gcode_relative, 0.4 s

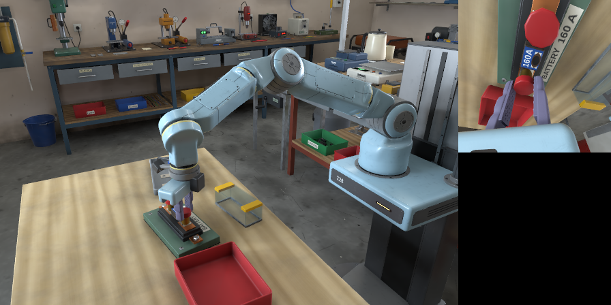R 732 33 929, -1 0 -100, -79 -62 0, 28. Base. Camera 946 729 1399, -38 -82 -42, -90 43 -2

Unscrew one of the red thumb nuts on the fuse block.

G91 G1 X0.0 Y0.0 Z0.0 A0.2 B0.0 C0.0 S40.0
